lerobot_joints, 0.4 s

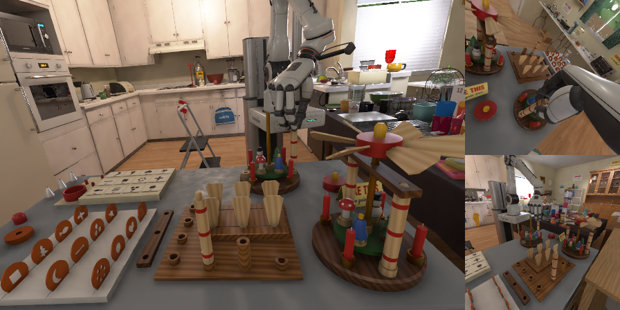R joints 4 -2 132 -67 50 87, 504 -146 193, 1 -3 -100, 41 -91 3, 11, tips 22 48 177, 34 79 178, 10 81 178, -14 61 80, -31 60 72. Torso joints 540. Base. Camera 1154 -481 371, -92 19 -35, 23 97 -8
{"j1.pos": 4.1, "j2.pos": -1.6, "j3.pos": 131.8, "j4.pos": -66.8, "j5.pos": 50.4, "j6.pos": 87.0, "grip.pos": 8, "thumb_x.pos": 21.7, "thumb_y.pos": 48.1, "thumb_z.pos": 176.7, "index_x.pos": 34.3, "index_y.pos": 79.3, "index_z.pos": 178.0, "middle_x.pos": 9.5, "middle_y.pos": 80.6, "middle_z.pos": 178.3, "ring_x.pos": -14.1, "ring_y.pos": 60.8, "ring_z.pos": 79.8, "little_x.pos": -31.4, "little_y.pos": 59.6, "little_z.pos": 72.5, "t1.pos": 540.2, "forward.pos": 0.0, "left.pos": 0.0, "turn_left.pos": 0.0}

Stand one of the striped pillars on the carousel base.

{"j1.pos": 4.2, "j2.pos": -1.0, "j3.pos": 131.8, "j4.pos": -67.1, "j5.pos": 50.0, "j6.pos": 87.7, "grip.pos": 0, "thumb_x.pos": 21.7, "thumb_y.pos": 62.8, "thumb_z.pos": 172.5, "index_x.pos": 32.7, "index_y.pos": 72.7, "index_z.pos": 175.8, "middle_x.pos": 8.9, "middle_y.pos": 72.4, "middle_z.pos": 174.9, "ring_x.pos": -14.3, "ring_y.pos": 61.1, "ring_z.pos": 79.5, "little_x.pos": -31.0, "little_y.pos": 59.6, "little_z.pos": 72.6, "t1.pos": 540.2, "forward.pos": 0.0, "left.pos": 0.0, "turn_left.pos": 0.0}
